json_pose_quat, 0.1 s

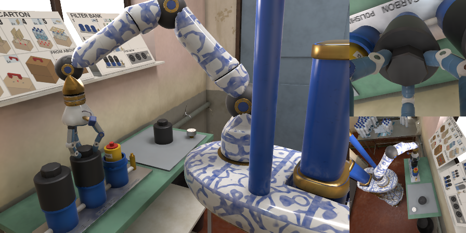R 426 336 201, 1 0 -100, 56 83 0, 42, tips 0 -30 146, 24 15 146, -25 15 146. Base. Camera -276 679 541, 64 -70 -32, -75 -66 -5
{"arm": {"position": [0.426, 0.336, 0.201], "rotation": [0.005, 0.291, 0.957, 0.000], "gripper": 0.042, "thumb": [0.000, -0.030, 0.146], "index": [0.024, 0.015, 0.146], "middle": [-0.025, 0.015, 0.146]}, "base": [0.000, 0.000, 0.000]}

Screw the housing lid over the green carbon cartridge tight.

{"arm": {"position": [0.424, 0.337, 0.202], "rotation": [0.007, 0.494, 0.870, 0.003], "gripper": 0.028, "thumb": [0.000, -0.006, 0.136], "index": [-0.004, -0.002, 0.129], "middle": [0.002, -0.002, 0.131]}}
